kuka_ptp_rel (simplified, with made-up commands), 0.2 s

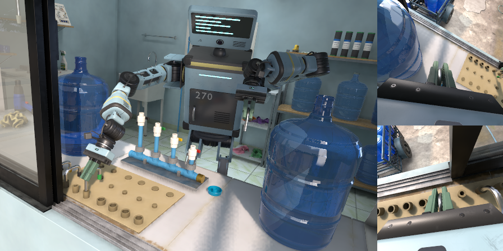R joints 100 30 -118 52 59 -34 71, 733 -377 96, 64 -21 -74, -31 -95 0, 11. L joints 137 39 -112 110 69 -66 77, 581 180 381, 67 0 -75, 1 -100 1, 11. Torso joints 471. Base. Camera 1543 143 608, -94 -17 -29, -21 97 10

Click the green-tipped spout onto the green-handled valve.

R: PTP_REL {A1 3.68, A2 2.47, A3 0.90, A4 6.29, A5 -1.00, A6 -3.77, A7 0.55}
R: GRIP(0.0)
L: PTP_REL {A1 0.02, A2 0.04, A3 0.00, A4 0.06, A5 -0.01, A6 0.00, A7 0.01}
L: GRIP(0.0)
